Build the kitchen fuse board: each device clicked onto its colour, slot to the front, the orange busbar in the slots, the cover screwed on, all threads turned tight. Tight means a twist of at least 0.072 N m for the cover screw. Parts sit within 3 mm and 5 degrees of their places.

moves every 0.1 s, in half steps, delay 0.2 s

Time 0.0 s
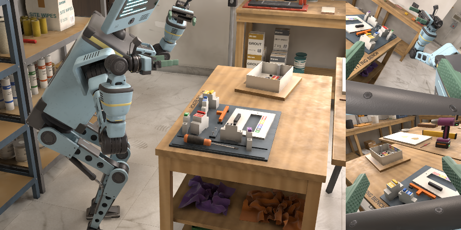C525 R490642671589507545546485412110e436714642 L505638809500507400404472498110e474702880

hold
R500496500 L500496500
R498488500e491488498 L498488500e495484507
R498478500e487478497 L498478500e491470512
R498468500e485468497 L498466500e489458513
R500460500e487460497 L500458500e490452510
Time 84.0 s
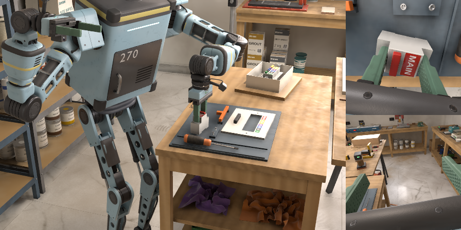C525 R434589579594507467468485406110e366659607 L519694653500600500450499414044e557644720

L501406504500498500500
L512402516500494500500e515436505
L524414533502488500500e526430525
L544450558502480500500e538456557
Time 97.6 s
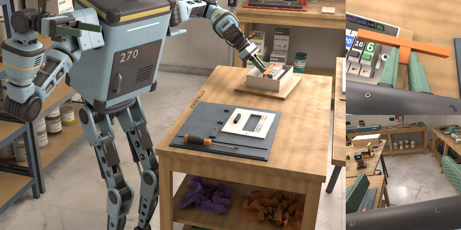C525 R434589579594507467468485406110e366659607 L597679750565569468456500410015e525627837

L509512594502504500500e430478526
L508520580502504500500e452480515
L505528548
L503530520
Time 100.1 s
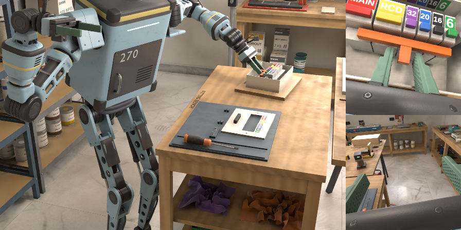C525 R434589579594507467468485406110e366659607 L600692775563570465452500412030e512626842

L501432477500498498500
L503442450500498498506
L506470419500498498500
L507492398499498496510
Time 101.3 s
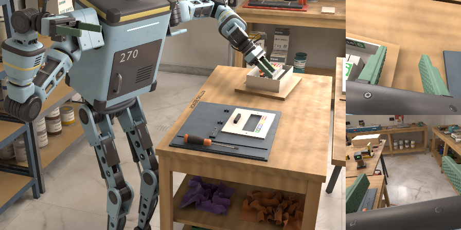C525 R434589579594507467468485406110e366659607 L602679727568565467456501410055e553621815

L458498405497498497500
L444500410499496496505
L434498417499496496500e543492385
L427500422497498497504e533494386
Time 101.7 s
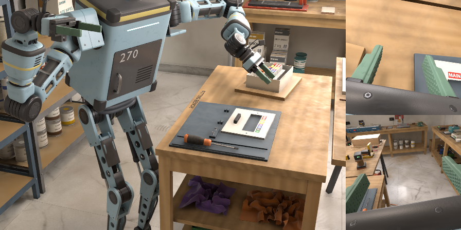C525 R434589579594507467468485406110e366659607 L595678706571563468458500409065e567618793

L424498429497498497500e523502386
L421500432499498496505e516508381
L419498432499498496500e507510377
L419506432500498498504e497518378
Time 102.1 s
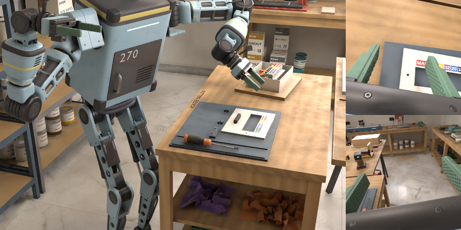C525 R434589579594507467468485406110e366659607 L580678690573560468460500408074e573618768

L421516432498498498500e486526378
L431536442498498498503e478522386
L449556456500498498500e474522403
L469560472500498498500e477528436
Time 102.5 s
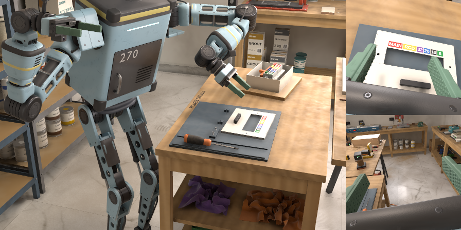C525 R434589579594507467468485406110e366659607 L563680675575558469462500408082e570622742

L485552489e487530470
L497532497
L500514500
hold
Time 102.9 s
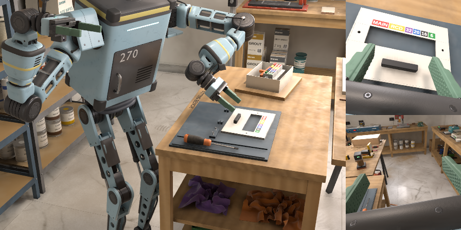C525 R434589579594507467468485406110e366659607 L557692670576557470463500407082e567628733

hold
hold
L503512497
L507526494
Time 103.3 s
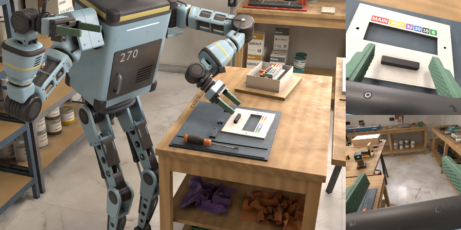C525 R434589579594507467468485406110e366659607 L557693670576557470463500407082e567628733

L509536494
L511534493
L509532496
L507524496
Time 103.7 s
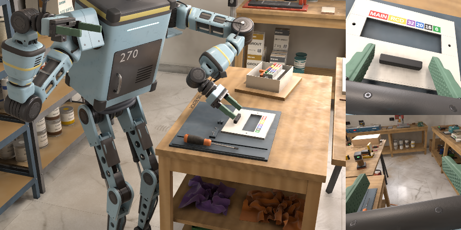C525 R434589579594507467468485406110e366659607 L559699669576558470463500407082e566632733

L504514499
hold
hold
L500500500500500500460
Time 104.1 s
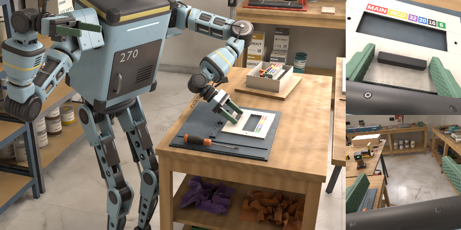C525 R434589579594507467468485406110e366659607 L560703668576557469463500407082e566634732

L500500500500500500460
L500500500500500500460
L500500500500500500460
L500500500500500500490
L500500500500500500490
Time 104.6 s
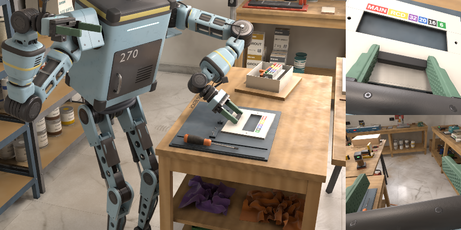C525 R434589579594507467468485406110e366659607 L560703668576557469463500407069e566634733

L500500500500500500490
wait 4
L500476500e503482497
L500450500e507466503
L500418500e510450510
L502398502e510442516
L518396516e514436536
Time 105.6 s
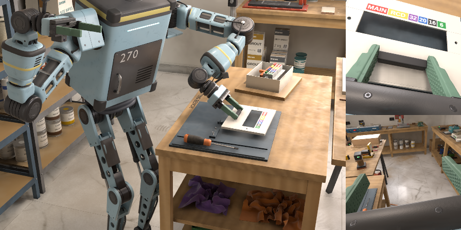C525 R434589579594507467468485406110e366659607 L560693668576558470463500407069e567627734

L538408532
L561440552500502498500
L579472566e519474617
L587492574500502498500e511486627
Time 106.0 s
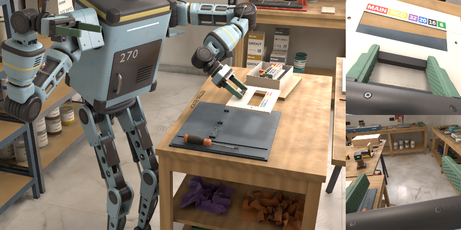C525 R434589579594507467468485406110e366659607 L567675675575558469462500408069e572615747

L584496573500502498500e500492627
L584500573500502498500e491496623
L585498575500502498500e481502621
L580500580500502498500e471512624
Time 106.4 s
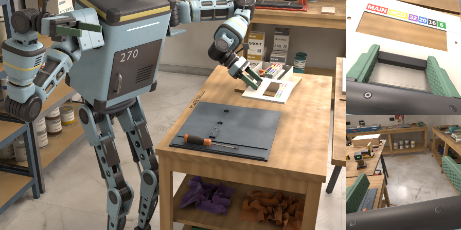C525 R434589579594507467468485406110e366659607 L588674693574558467459500409069e572613775

L573494584e461520618
L561500595500502498500e449526618
L549498599
L535496607500502498500
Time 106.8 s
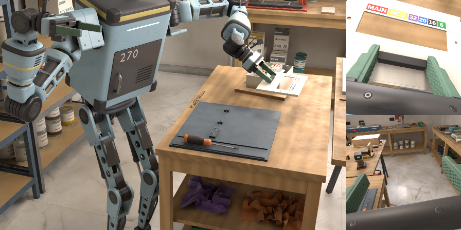C525 R434589579594507467468485406110e366660607 L601674709574558466458500409069e563617801

L519498609500502498500
L505498612500502498500
L495498612500502498500
L490498615e381530583
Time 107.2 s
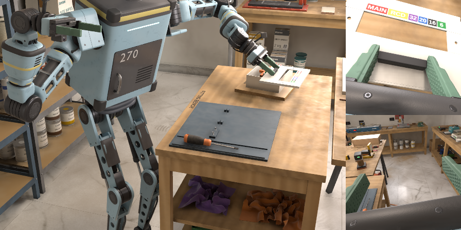C525 R434589579594507467468485406110e366659607 L605674736573557463455500410069e545623824

L487498614500502498500e380518569
L487500612e385502555
L489500611500502500500e393480545
L488502607500502500500e410468529
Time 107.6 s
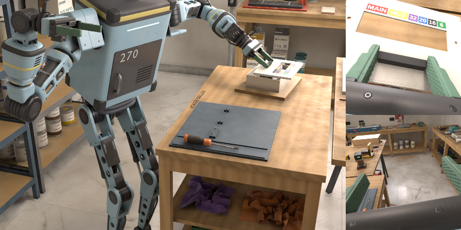C525 R434589580594507467468485406110e366659607 L602674760573557462454500411069e520626839

L489504595e429456520
L492516565500500498500e459476509
L497526531e486502501
L500520510e498512498
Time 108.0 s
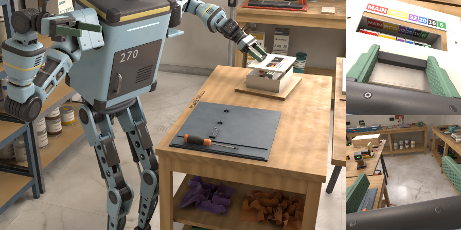C525 R434589580594507467468485406110e366659607 L600676776572557461453500412069e505619844

Le498504500
L500498498e500502500
L498498498500502500500e498502500
hold
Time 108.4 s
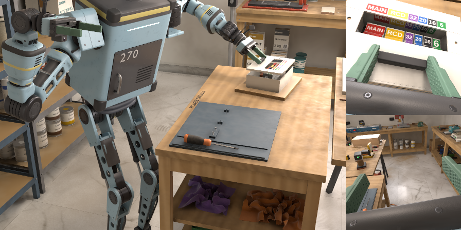C525 R434589579594507467468485406110e366659607 L600679778572557461453500412069e504620844

L500498500500500498500
hold
hold
L500508502
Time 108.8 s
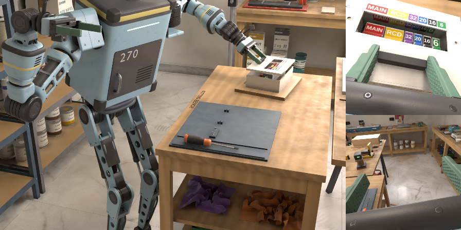C525 R434589579594507467468485406110e366659607 L600679778572557461452500412069e504620844

L500516502
L500518500500502498500
L500516500
L500516500500500500500
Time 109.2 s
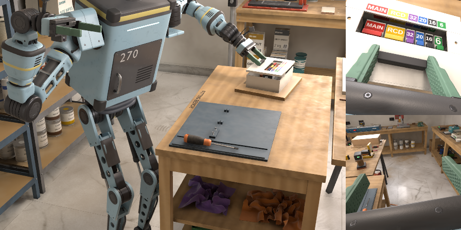C525 R434589579594507467468485406110e366659607 L600682778572557460452500412069e504622844

L500516500
L500516500
L500514500
L500508500
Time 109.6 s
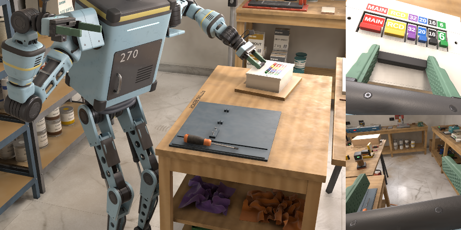C525 R434589579594507467468485406110e366659607 L600685778572558460452500412069e505625844

hold
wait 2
L498500502
hold
L498502500500500500512
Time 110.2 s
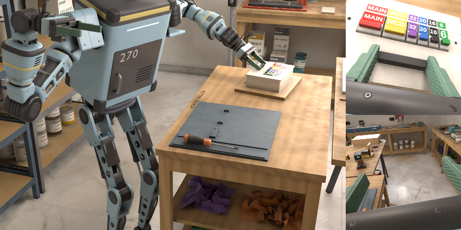C525 R434589579594507467468485406110e366659607 L600686778572557460452500412069e504626844

hold
hold
hold
L502496500
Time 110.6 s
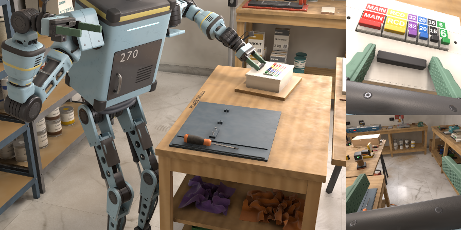C525 R434589579594507467468485406110e366659607 L600686778572557460452500412081e504626844

L500478500
L499456496
L499440478505502503497
L500438455510504506500
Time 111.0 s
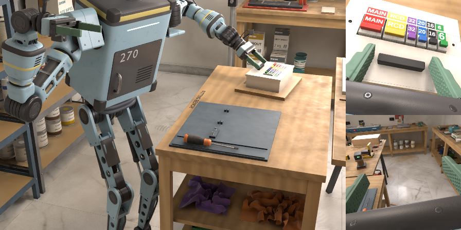C525 R434589580594507467468485406110e366659607 L600682778572557460452500412081e504623844

L501464424512504509494
L502490401515506513491
L503502388517508512500
L501504389518508514494
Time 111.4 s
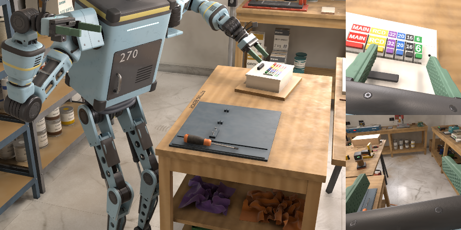C525 R434589579594507467468485406110e366659607 L600673763566565463449504414069e517618841

L493502389518508514500
L485504391518508514495
L477504392518510514500
L470504394518510514495
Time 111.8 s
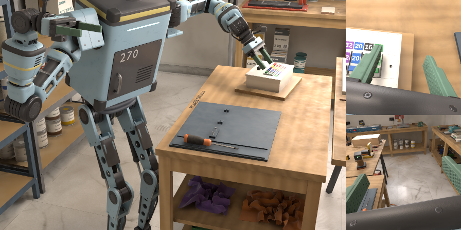C525 R434589579594507467468485406110e366659607 L599674739557576469443509418058e541619827

L458502397516510515500
L449502401516510515495
L439502405516510517500
L432502409516510515495e555496393
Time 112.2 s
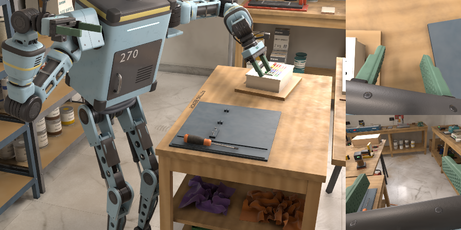C525 R434589579594507467468485406110e366659607 L591675717545586475436512424048e560620807

L429502414514510515500e545492391
L427502414514510515496e537492391
L425504415514510515500e529496385
L425502413512510516495e520496382
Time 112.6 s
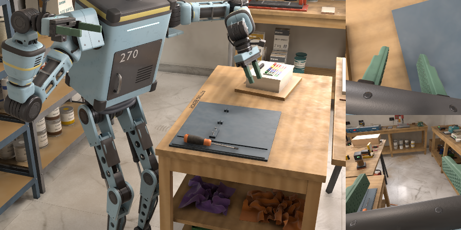C525 R434589579594507467468485406110e366659607 L576675698533592482429512431039e570620783

L425502415512510516500
L427498414512512516495
L425502415512512518500
L427502416512510516495
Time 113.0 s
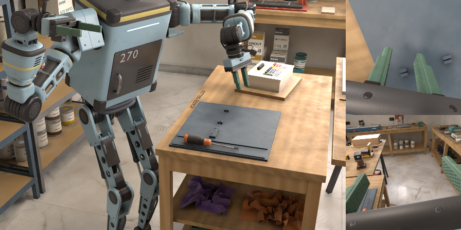C525 R434589579594507467468485406110e366659607 L560676679521597489422509438029e573619758

L427504414510510516500e475500391
L427510416510512516497
L431530422510512516500
L439556432507508515500
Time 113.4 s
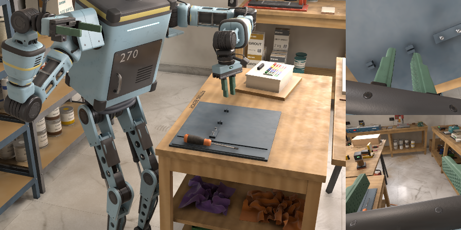C525 R434589579594507467468485406110e366659607 L544677660508600496417505445021e568620734

L460576452504506509500
L477584472501504506500
L491572488
L497550497
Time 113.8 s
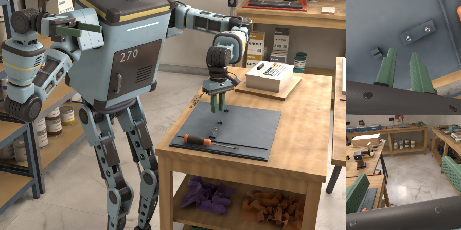C525 R434589579594507467468485406110e366659607 L535694649500600500414500449021e561629721

L500524500
L500508500
hold
hold
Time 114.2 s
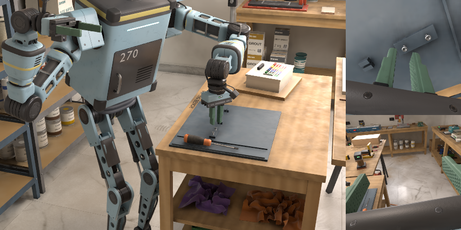C525 R434589579594507467468485406110e366659607 L534698649500600500414500449021e560632720

L502512498
L503522495
L503526495
L501520496
L500512498
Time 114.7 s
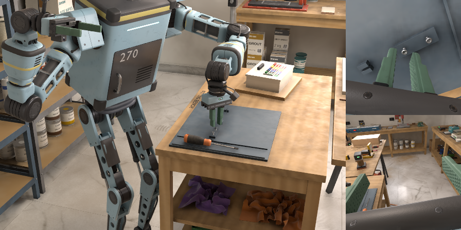C525 R434589579594507467468485406110e366659607 L535702648500600500414500449021e560634720

hold
hold
L500500502500500500479
hold
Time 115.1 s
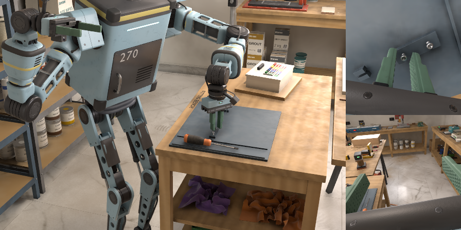C525 R434589579594507467468485406110e366659607 L535704648500600500414500449021e559635720

hold
hold
hold
hold
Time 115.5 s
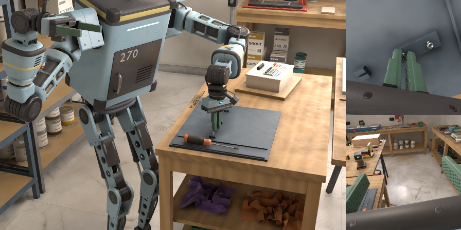C525 R434589579594507467468485406110e366659607 L535704648500600500414500449008e559635720

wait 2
L500478500
L500454500
L502426502
L504412507
L516410527502504500500
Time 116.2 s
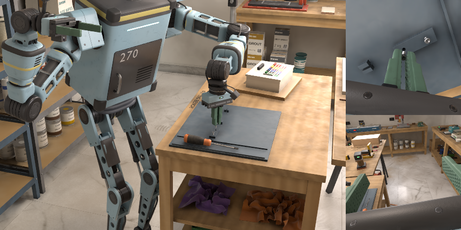C525 R434589579594507467468485406110e366659607 L535695648500600500414500449008e561631720

L530424551502506500500
L545450572500508500500e537468574
L554478584500508502500e537480588
L558494591500510502500
